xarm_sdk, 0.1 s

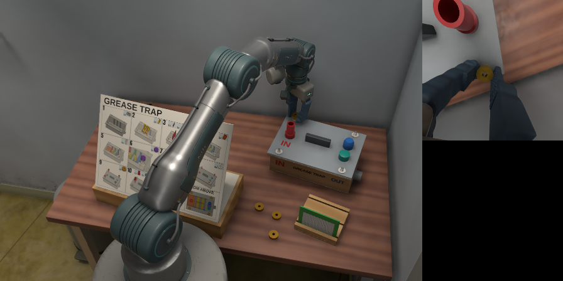R 496 -523 139, 0 0 -100, 91 41 0, 27. Base. Camera -573 -78 1197, 69 -10 -72, -20 -98 -6
arm.set_servo_cartesian([496.0, -522.7, 139.3, 179.9, 0.2, 114.2])
arm.set_gripper_position(258)
base.move(0.0, 0.0, 0.0)

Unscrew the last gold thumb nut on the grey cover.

arm.set_servo_cartesian([492.4, -517.4, 139.7, 179.9, 0.1, 139.6])
arm.set_gripper_position(220)
